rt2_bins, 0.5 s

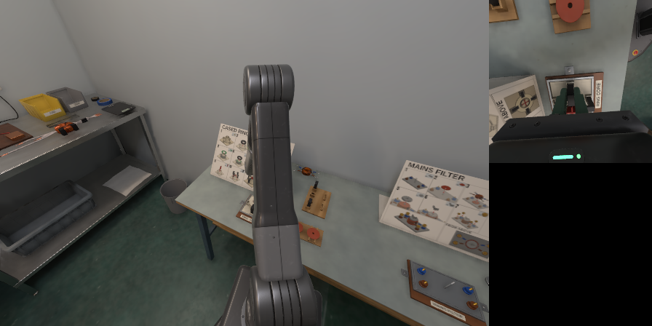R 480 113 79, 0 0 -100, -99 17 0, 13. Base. Camera -88 28 789, 73 24 -64, 32 -95 0

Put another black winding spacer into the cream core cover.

0 128 130 119 128 128 128 255 128 128 128
